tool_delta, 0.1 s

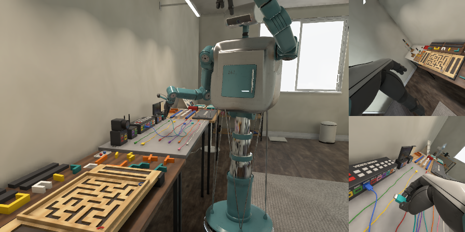R -74 298 1698, -29 96 4, 14 0 99, 11, tips 14 34 124, 21 62 126, 4 58 125. L 198 -250 928, 0 100 0, 58 0 82, 96, tips 15 12 123, 21 -106 124, 4 -106 125. Base. Camera 436, 0 18 98, 100 0 0

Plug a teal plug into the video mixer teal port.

R504545522497496509489t503521492i499484494m500493497 L500500500 B500500500
